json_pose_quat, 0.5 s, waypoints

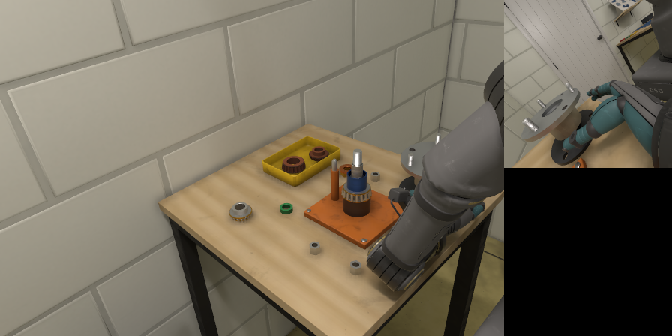R 330 -51 50, 63 -76 -14, -77 -64 0, 81, tips 13 -11 103, 20 89 104, 5 89 106. Base. Camera 67 562 504, 69 -52 -51, -65 -75 -12
{"arm": {"position": [0.330, -0.051, 0.050], "rotation": [0.279, 0.683, -0.320, 0.595], "gripper": 0.081, "thumb": [0.013, -0.011, 0.103], "index": [0.020, 0.089, 0.104], "middle": [0.005, 0.089, 0.106]}, "base": [0.000, 0.000, 0.000]}

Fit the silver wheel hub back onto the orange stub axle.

{"arm": {"position": [0.367, -0.094, 0.049], "thumb": [0.013, -0.011, 0.104], "index": [0.020, 0.089, 0.105]}}
